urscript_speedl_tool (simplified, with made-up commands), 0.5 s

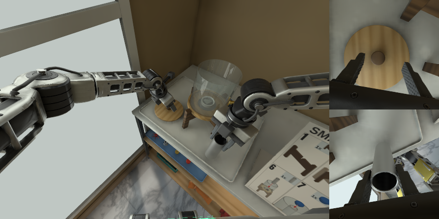R 187 427 199, -11 99 -8, 57 0 -82, 43. L 22 500 431, 33 91 24, 58 0 -81, 70. Base. Head -3 52. Camera 1333, 0 78 62, 100 0 0

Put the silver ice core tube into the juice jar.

right: speedl(in_tool([-0.030, -0.008, -0.251, 0.01, 0.00, 0.07]), a=5)
right: rq_move(179)
left: speedl(in_tool([0.000, 0.000, 0.000, 0.00, 0.00, 0.00]), a=5)
left: rq_move(94)
set_base([0.000, 0.000, 0.000])
set_head([0.00, 0.00])
